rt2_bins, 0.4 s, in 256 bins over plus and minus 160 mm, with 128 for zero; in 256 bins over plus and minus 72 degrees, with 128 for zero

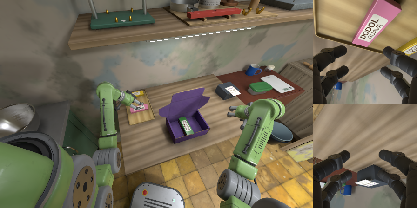R 581 -363 126, 52 -11 -85, 22 98 0, 43, tips 18 -30 147, 18 29 147, -18 29 147, -18 -30 147. L 572 241 103, 48 -36 -80, 59 81 -1, 55, tips 18 35 147, 18 -36 147, -18 -35 146, -18 35 146. Base. Camera 108 15 690, 63 13 -77, 20 -98 0

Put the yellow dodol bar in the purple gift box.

0 128 128 128 128 128 128 167 128 128 128 128 128 128 128 128 128 128 128 128 183 178 120 128 128 101 145 128 128 128 128 128 128 128 128 128 128 128 128 128 128 128
